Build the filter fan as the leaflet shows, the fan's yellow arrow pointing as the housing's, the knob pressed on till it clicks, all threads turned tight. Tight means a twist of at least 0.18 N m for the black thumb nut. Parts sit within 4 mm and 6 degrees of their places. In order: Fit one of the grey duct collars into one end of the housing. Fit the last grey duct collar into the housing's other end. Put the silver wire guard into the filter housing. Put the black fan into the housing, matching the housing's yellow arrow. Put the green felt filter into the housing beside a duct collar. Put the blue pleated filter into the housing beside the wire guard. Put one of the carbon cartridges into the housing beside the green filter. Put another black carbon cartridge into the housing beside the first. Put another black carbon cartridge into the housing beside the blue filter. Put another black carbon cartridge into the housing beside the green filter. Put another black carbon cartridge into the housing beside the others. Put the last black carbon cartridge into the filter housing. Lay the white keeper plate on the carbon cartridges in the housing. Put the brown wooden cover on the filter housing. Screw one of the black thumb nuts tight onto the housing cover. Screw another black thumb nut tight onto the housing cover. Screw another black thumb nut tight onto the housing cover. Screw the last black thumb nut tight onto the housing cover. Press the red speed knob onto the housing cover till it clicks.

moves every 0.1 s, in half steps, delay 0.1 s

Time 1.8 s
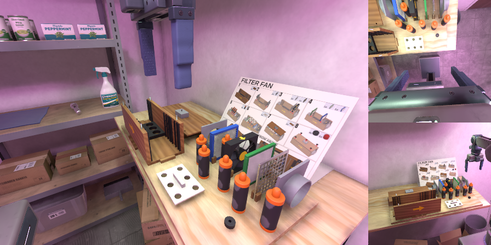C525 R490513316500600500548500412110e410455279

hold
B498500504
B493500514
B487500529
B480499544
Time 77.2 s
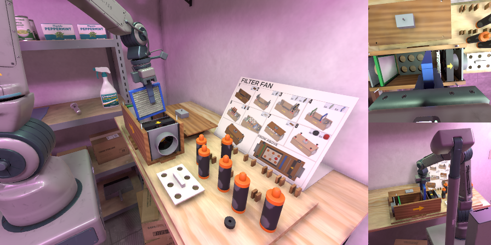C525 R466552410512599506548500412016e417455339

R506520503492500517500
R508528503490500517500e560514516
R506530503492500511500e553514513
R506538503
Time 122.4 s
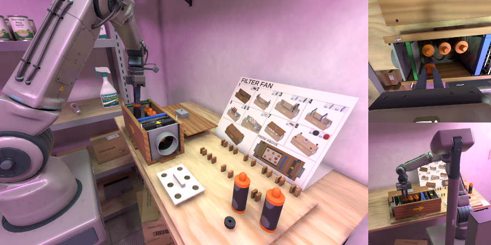C525 R443563439489599493548499412015e453472361

R500522500e513510506
R502512502e512510504
R506508503
R498506498505500493500
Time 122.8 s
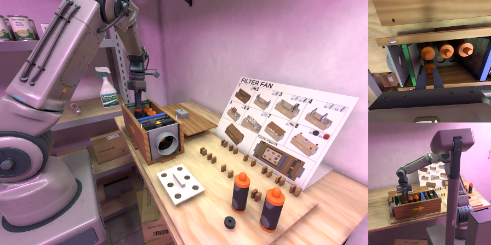C525 R443568439489599493548499412015e455474363

R489508492510500483500
R483510490511500481500
R485514490508500485500
R493522495
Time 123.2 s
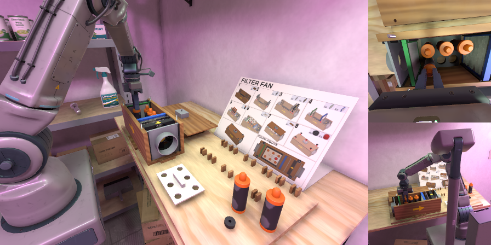C525 R441569438499600499548500412015e450471361

R496528497
R498528498
R498522498
R500520498498500500500
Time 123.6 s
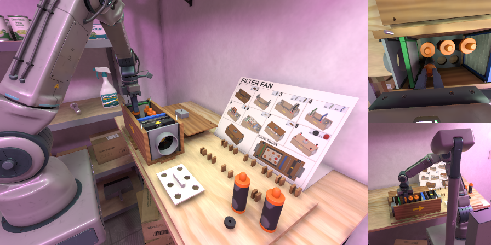C525 R440571438501600501548500412015e448470361

R502518498
R502510500
R502502500
R502500498
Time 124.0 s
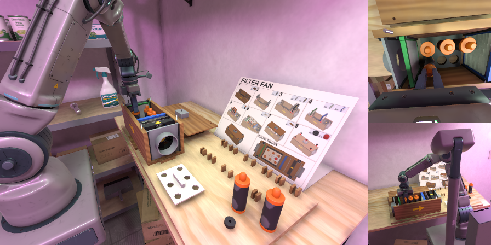C525 R440571438502600500548499412015e448470362

hold
hold
R500500498498500502517
hold
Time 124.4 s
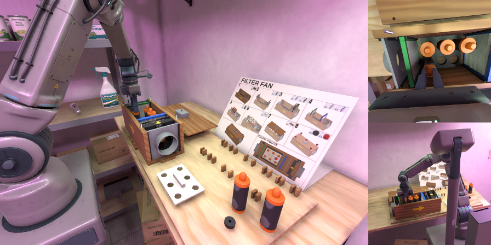C525 R440571438501600500548500412015e448470361

hold
hold
hold
hold
R500478500
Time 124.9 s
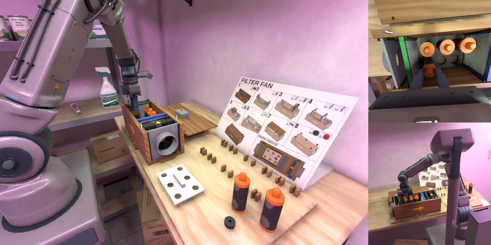C525 R440571438500600499548499412032e448470362

R502454500
R507434493
R517432480e481476457
R534450458e483476445
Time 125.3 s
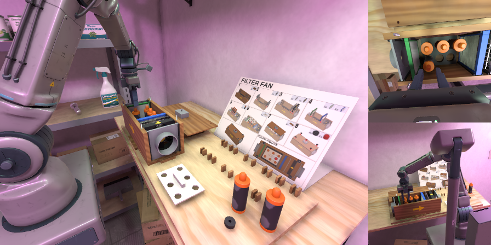C525 R441561437501600499548499412032e445467358

R550474438e482476439
R563490421e476476434
R570496414e474476436
R572500411e472480440
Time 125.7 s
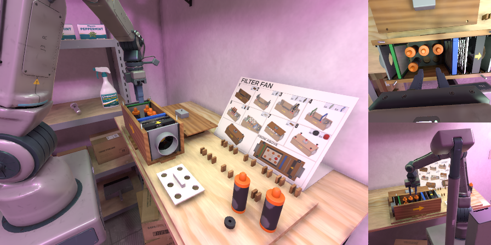C525 R452556423500600500548500412032e441462345

R574500411e469482447
R574500411e468486455
R572500411e471488462
R572500411e476492467
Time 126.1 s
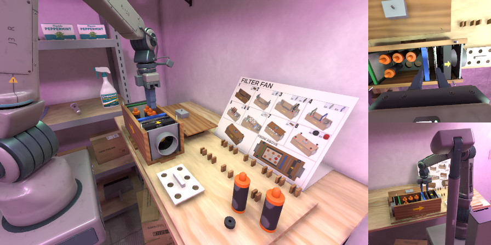C525 R468556404500600500548500412032e434458334

R574500411e484494472
R572500411e491498473
R572500411e500500472
R572500411e508502471
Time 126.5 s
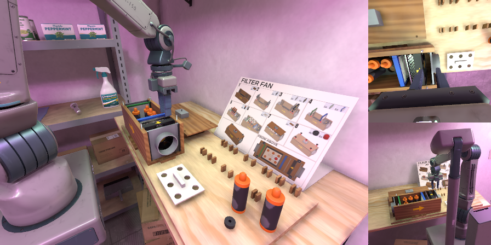C525 R483556385500600500548500412032e431457328

R574500411e514506468
R574500411e521510464
R572500411e525512461
R572500411e530514459
